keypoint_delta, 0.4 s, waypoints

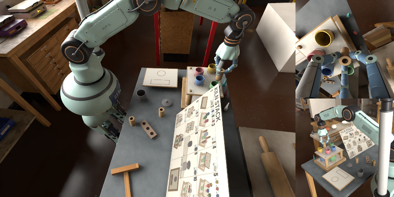R 319 511 586, 0 100 0, 32 0 -95, 24, tips 0 -20 146, 18 10 146, -17 10 147. Base. Camera 705, -7 76 65, 100 9 0

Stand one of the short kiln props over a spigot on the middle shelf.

R500502500505500485495500515t500506497i493497497m508494496 B500500500
